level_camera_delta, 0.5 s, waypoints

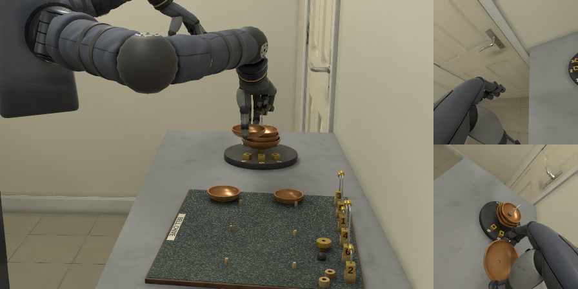R 72 358 1333, 0 100 0, 22 0 98, 66, tips 15 5 124, 24 86 125, 6 87 125, -10 42 56, -22 41 51. L -85 244 1725, 0 100 0, -88 0 -47, 96, tips 15 12 123, 21 -106 124, 4 -106 125, -13 -107 122, -28 -104 102. Base. Camera 491, 0 29 96, 100 0 0

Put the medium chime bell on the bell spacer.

R540482685500500500485t500512500i500493500m500494500r500500501l501500500 L500500500500500500500
